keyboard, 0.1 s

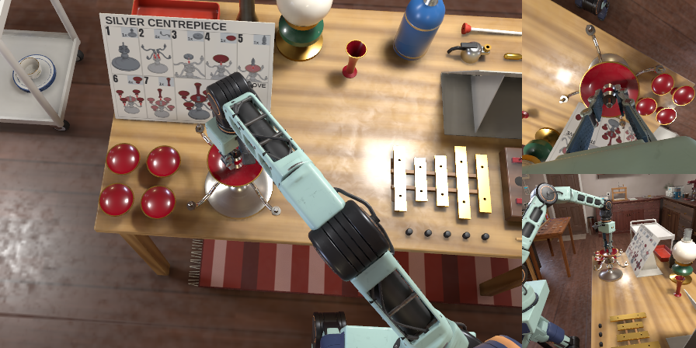R -50 1170 477, 0 100 -2, -78 -1 -62, 27. Base. Camera 1381, 0 94 35, 100 -1 0

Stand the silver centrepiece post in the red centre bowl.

> x13
